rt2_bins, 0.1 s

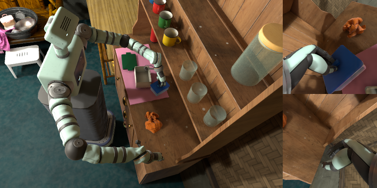R 571 -437 143, 0 0 -100, 99 17 0, 25, tips 13 21 104, 18 58 105, 3 58 105. L 592 80 124, 8 2 -100, -62 79 -3, 7, tips 13 -27 105, 18 -47 106, 4 -47 106. Base. Camera 436 -675 1234, 2 51 -86, 99 8 7

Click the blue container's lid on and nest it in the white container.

0 128 128 128 128 128 128 177 128 128 128 128 128 128 128 128 128 127 129 137 128 122 141 255 128 128 128 128 128 128 128 128 128 128 128 128
